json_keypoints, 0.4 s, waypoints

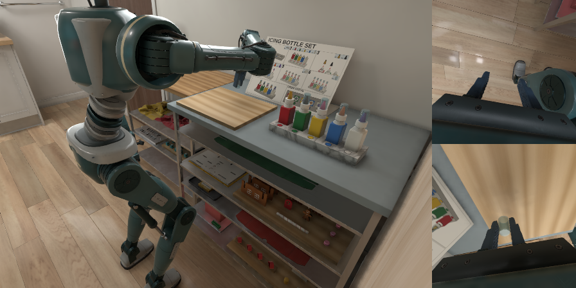R 556 -87 950, 1 24 -97, -100 4 0, 23. L 144 290 462, -1 -1 -100, -1 -100 1, 61. Base. Camera -311 -790 1309, 61 59 -53, 70 -71 1
{"right": {"points": [554.6, -116.2, 1065.9, 577.2, -87.7, 949.5, 533.8, -86.2, 949.5]}, "left": {"points": [145.1, 290.3, 582.1, 143.3, 249.0, 462.3, 144.0, 330.4, 461.9]}, "base": [0.0, 0.0, 0.000]}

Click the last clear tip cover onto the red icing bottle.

{"right": {"points": [520.4, -250.5, 1107.7, 537.1, -222.2, 991.1, 503.8, -221.2, 991.3]}, "left": {"points": [145.0, 290.1, 582.3, 143.3, 248.8, 462.6, 143.9, 330.2, 462.1]}}
